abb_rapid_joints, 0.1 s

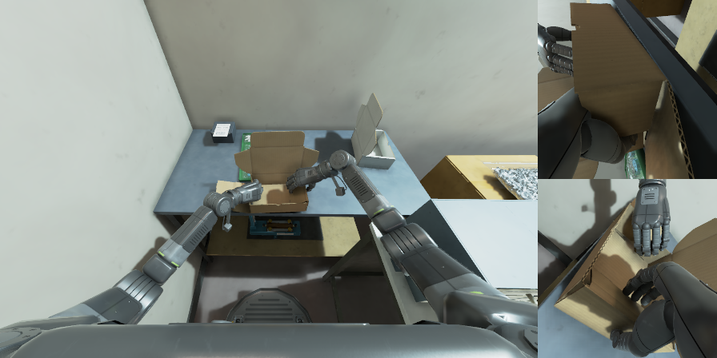R joints 39 22 -33 67 76 -74 -81, 521 -131 47, 17 11 -98, -3 99 10, 48, tips 14 18 124, 21 81 126, 4 81 125, -13 83 122, -26 81 111. L joints 18 19 -34 87 41 -32 -84, 536 70 29, 80 4 -60, -5 100 0, 0, tips 17 -44 121, 22 -57 125, 5 -56 124, -13 -55 123, -28 -56 109. Torso joints 396. Base. Head 0 50. Camera 67 -2 664, 64 0 -77, 0 -100 0
T_ROB_R: MoveAbsJ [38.8,22.3,-32.6,67.2,75.6,-73.8,-80.9], vmax, fine, tool0;
T_ROB_R: g_MoveTo 48.2;
T_ROB_R: Set_thumb [14.4,17.9,123.9];
T_ROB_R: Set_index [21.2,81.2,125.6];
T_ROB_R: Set_middle [4.1,81.0,124.8];
T_ROB_R: Set_ring [-12.7,82.8,121.9];
T_ROB_R: Set_little [-26.3,81.3,111.2];
T_ROB_L: MoveAbsJ [17.8,18.9,-34.2,87.5,41.3,-32.2,-83.8], vmax, fine, tool0;
T_ROB_L: g_MoveTo 0.0;
T_ROB_L: Set_thumb [16.9,-44.5,121.3];
T_ROB_L: Set_index [21.5,-56.8,124.9];
T_ROB_L: Set_middle [4.5,-56.1,124.1];
T_ROB_L: Set_ring [-12.5,-55.4,123.0];
T_ROB_L: Set_little [-28.0,-55.7,109.4];
Set_torso [395.8];
Set_base [0.0,0.0,0.0];
Set_head [0.0,50.0];

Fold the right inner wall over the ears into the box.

T_ROB_R: MoveAbsJ [37.8,22.3,-32.9,67.4,74.5,-71.9,-82.3], vmax, fine, tool0;
T_ROB_R: g_MoveTo 22.9;
T_ROB_R: Set_thumb [16.5,34.3,120.9];
T_ROB_R: Set_index [20.6,67.7,123.6];
T_ROB_R: Set_middle [4.1,73.3,123.7];
T_ROB_R: Set_ring [-12.7,74.5,121.9];
T_ROB_R: Set_little [-27.3,76.5,109.2];
T_ROB_L: MoveAbsJ [17.5,19.2,-34.8,86.6,42.1,-30.2,-85.2], vmax, fine, tool0;
T_ROB_L: g_MoveTo 0.3;
T_ROB_L: Set_thumb [19.3,-63.0,111.8];
T_ROB_L: Set_index [20.2,-41.1,117.9];
T_ROB_L: Set_middle [4.6,-53.2,122.6];
T_ROB_L: Set_ring [-12.5,-51.4,121.1];
T_ROB_L: Set_little [-27.6,-55.2,108.8];
Set_base [0.0,0.1,0.0];
